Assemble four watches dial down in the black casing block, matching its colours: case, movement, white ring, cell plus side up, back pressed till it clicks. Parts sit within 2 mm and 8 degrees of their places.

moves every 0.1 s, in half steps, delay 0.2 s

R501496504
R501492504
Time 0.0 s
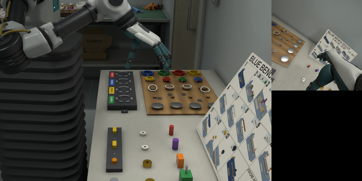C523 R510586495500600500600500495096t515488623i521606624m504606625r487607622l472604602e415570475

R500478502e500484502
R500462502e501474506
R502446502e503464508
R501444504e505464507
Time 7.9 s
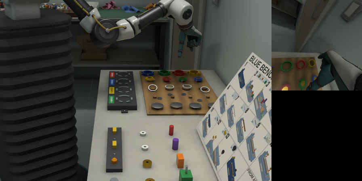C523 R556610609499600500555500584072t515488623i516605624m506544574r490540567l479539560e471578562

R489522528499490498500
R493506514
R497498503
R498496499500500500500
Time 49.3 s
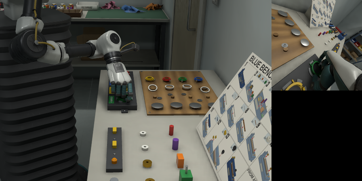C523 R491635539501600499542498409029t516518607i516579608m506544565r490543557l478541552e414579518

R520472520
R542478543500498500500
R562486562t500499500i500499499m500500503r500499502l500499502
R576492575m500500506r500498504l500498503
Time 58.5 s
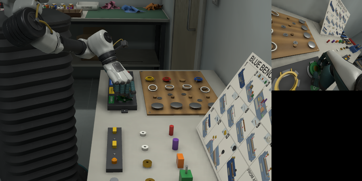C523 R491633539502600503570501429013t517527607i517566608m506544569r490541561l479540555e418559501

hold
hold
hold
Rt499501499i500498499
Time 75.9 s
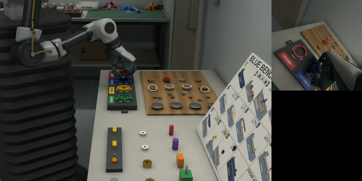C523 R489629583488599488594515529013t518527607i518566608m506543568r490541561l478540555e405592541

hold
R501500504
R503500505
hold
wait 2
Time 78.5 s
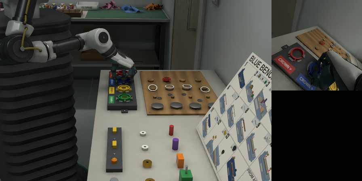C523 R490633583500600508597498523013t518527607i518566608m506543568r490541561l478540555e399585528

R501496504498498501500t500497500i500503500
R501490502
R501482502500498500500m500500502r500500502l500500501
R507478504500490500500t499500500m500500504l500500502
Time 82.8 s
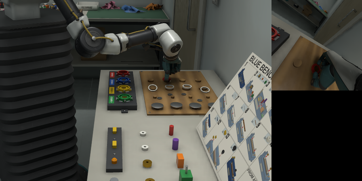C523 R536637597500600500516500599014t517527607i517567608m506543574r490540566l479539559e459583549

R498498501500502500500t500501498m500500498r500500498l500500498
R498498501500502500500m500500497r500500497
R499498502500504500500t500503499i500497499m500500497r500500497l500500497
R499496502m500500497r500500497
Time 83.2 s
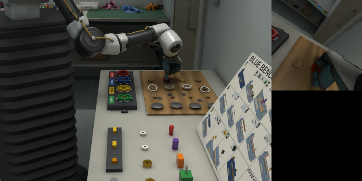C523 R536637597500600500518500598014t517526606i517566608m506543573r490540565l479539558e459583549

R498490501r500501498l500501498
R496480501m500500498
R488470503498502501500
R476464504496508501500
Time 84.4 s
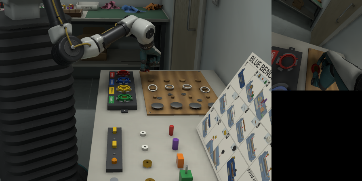C523 R510629601495600493539508592013t517527607i517566608m506543568r490541561l478540555e441589541

R421500515493520506500
R438500515493518506500
R459502511495514503500
R479504506497508503500
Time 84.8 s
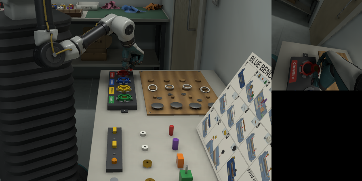C523 R492629604490599490552514584013t517527607i517566608m506543568r490541561l478540555e422595548

R490504503
hold
hold
hold
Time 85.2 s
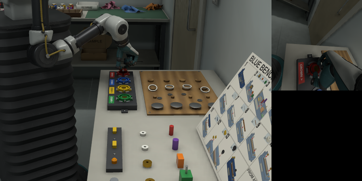C523 R488630605488599489556516581013t517527607i517566608m506543568r490541561l478540555e415597554

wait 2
R501498504
hold
R501498504
hold
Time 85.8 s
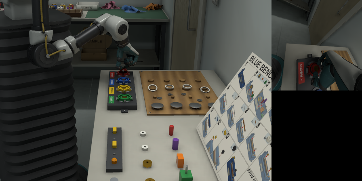C523 R488630605488599488556516581013t517527607i517566608m506543568r490541561l478540555e415597554

hold
hold
R498502501503504503500
R498504499506508507500
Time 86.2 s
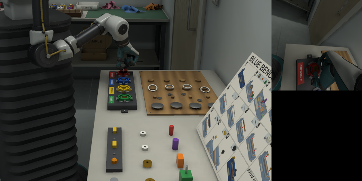C523 R488630605488599488556516581013t517527607i517566608m506543568r490541561l478540555e415597555

R499504498
R501504502502502501500
R499504504
hold
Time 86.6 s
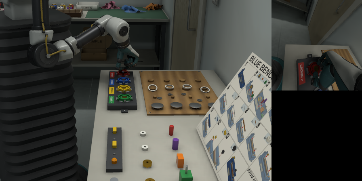C523 R488631605484598492558516580013t517527607i517566608m506543568r490541561l478540555e416597552

R501498504
R503498505
R501500504507500494500
R498502501513500486500
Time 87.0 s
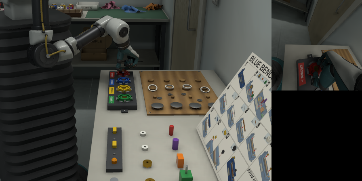C523 R488631605484598492558516580013t517527607i517566608m506543568r490541561l478540555e415597552

R497506497518500483500
R495506497521500484500
R496504499514502492500
hold
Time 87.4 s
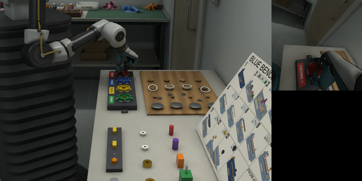C523 R488633605494600502559502581013t517527607i517566608m506543568r490541561l478540555e412595545

R501500504502500499500
hold
hold
Rt500502499i501498499
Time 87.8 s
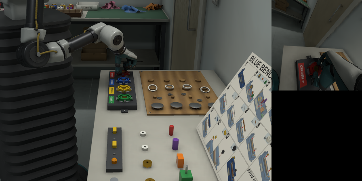C523 R488633605496600507559496580013t517527607i517566608m506543568r490541561l478540555e410593541

R501500502500502500500t500501500i500499500
Rt500499500i500501500
R501498502500502500500t499496500i499503500
R501490502t499494500i499505499
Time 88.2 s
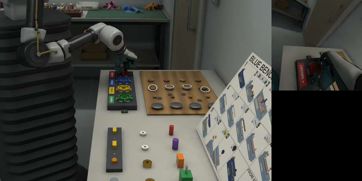C523 R488633605496600508560496580013t517527606i517567608m506543568r490541561l478540555e410593540

R502482499500502500500t499492501i499506499m500500503r500500502l500500502
R507478494501510502500t500496500m500500504
R516480483503522505500t500499500m500500504
R537484461508540508500m500500503r500500502l500500502
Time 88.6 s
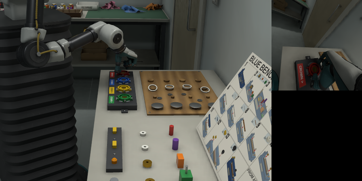C523 R489631605496600508562496579023t516520607i517572608m506543570r490541562l478540556e410592540

R556490439513554511500r500500502
R567496424516560512500
R571498419516562512500r500499501l501499501
R573500416516564512500r500499501
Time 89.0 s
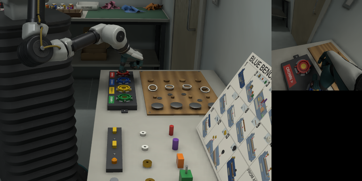C523 R497628595493598517583497555023t517520607i516573607m506543574r490541564l478540558e416586526

R571502419516564512500
R562508430514564513500r500500501
R551514443514562513500
R534518464511548510500
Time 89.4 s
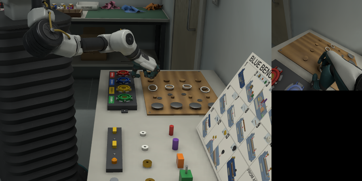C523 R513629577494595531599502512023t517520607i516573607m506543574r490540565l479539559e428570509

R518520481505530505500
R506514492502516501500
hold
hold
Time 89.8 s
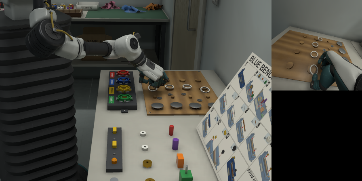C523 R519633570499592539598508482023t517520607i516573607m506543574r490540566l479539559e430570510

hold
R502506506
R503512510
R501514510
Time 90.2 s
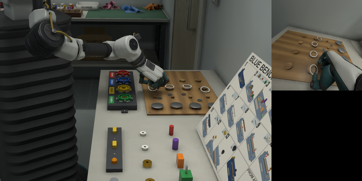C523 R519633570500592539598508482023t517520607i516573607m506543574r490540566l479539559e429571511

R501512510
R500510508
R500508506
hold
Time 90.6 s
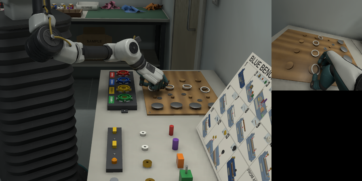C523 R520637572500592539598508481023t517520607i516573607m506543574r490540566l479539559e428576515

hold
hold
Rt501505500i501495500
hold
R501498502500498500500t500505500
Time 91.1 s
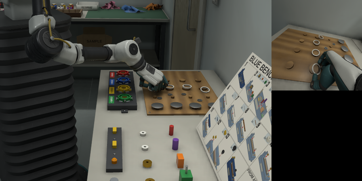C523 R520638572500592539598508482023t517520607i516573607m506543574r490540566l479539559e427577516

Rt499500500i500499500
R501498502500498500500t500501499i500498499m500500498r500500498l500500498
R499498502500498500500t500501499m500500497r500500497
R499498502500498500500t500502499i500497499m500500497l501500497
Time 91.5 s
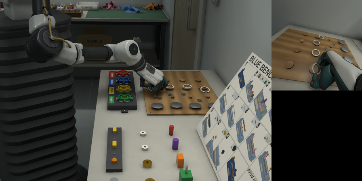C523 R520638572500592539598508482019t517523607i517570608m506543574r490540566l479539559e427577516

R501498502500498500500m500500497r500500497
R500492500l500501498
R499482498499498498500m500501498r500501498
R495470505498490499500
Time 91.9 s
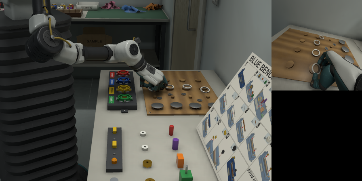C523 R520638572499592539598508484019t517523606i517570608m506543570r490540562l479539556e427576515

R488464516497480497500
R472466534495462495500
R456474553492448494500
R447484566492442492500
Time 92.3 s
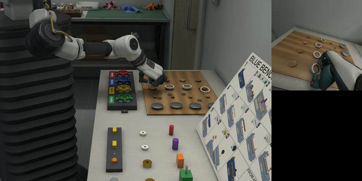C523 R518632573497593537600505494020t517523606i517570608m506544568r490541561l478540555e430571511

R444492569492442492500
R442496569492440492500
R440498570492440492500
R440498570492440492500
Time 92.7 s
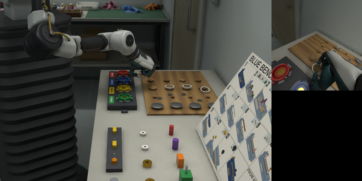C523 R506629586489595528593501536020t517523606i517570608m506544568r490541561l478540555e428572512

R444496569492440492500
R450498561490440492500
R458500551490442494500
R472502536495454495500
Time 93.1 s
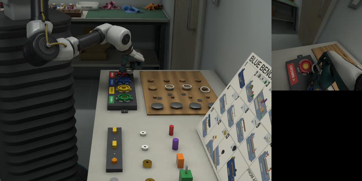C523 R493629600485598516569499572020t517523606i517570608m506544568r490541561l478540555e422583523

R487504520497470497500
R494504508498486499500
hold
hold
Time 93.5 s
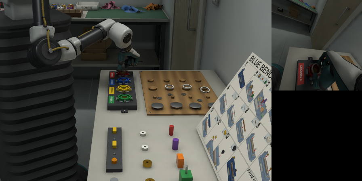C523 R488630606485599507545500589020t517523606i517570608m506544568r490541561l478540555e422589533

hold
R500500500503500503500
R500504500506500507500
R500506500505500505500
R500506500
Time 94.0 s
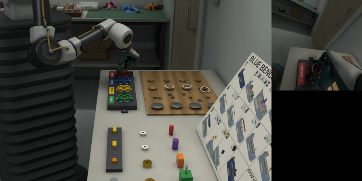C523 R488630606484598508545500589020t517523606i517570608m506544568r490541561l478540555e422589533

R499504502
R499502504
R502500501
hold
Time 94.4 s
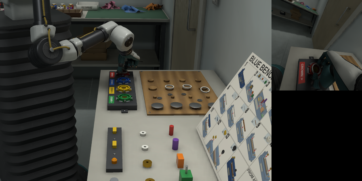C523 R488632605482598510545499589020t517523606i517570608m506544568r490541561l478540555e423588532

R502498501497500497500
R501500502495500491500
R499502502495500489500
R497502503495500491500
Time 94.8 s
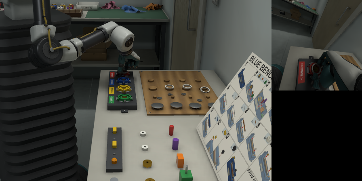C523 R488632605483598509545499589020t517523606i517570608m506544568r490541561l478540555e423589532

R497500505496500493500
R497500505
R497498503
R499498502
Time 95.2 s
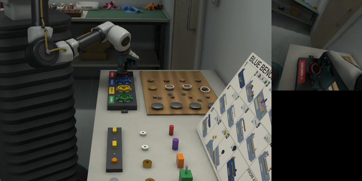C523 R488633605490599506545499589019t517523606i517570608m506544568r490541561l478540555e419591535

hold
hold
R499498502500502500500i500498499
Rt500501500i500499500
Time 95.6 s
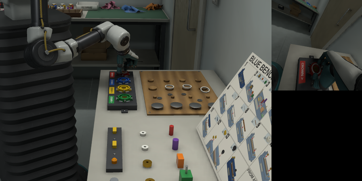C523 R488633605490599506545499589019t517523606i517570608m506544568r490541561l478540555e418591536

R501498502500502500500t500499500i500501500
Rt500497500i500503500
R501490502500502500500
R502482501m500500502r500500501l500500501
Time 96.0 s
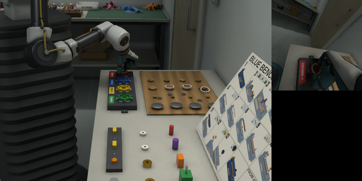C523 R488633605490599506546499589019t517523606i517570608m506544568r490541561l478540555e418591536

R510478497m500500503r500500502l500499502
R522478490498502499500m500499504l501499503
R545484474497504497500m500499504r500500502
R568490461497504497500r500500502
